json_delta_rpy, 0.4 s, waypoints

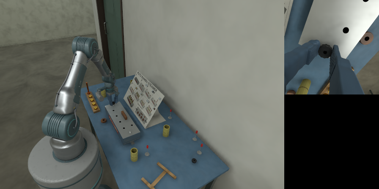R 397 395 102, 0 1 -100, -98 -20 0, 27. Base. Camera 87 -681 1009, 39 70 -60, 88 -47 1

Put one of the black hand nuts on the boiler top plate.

{"arm": {"position": {"x": -0.2, "y": 0.6, "z": -6.8}, "grip": 0.00}}
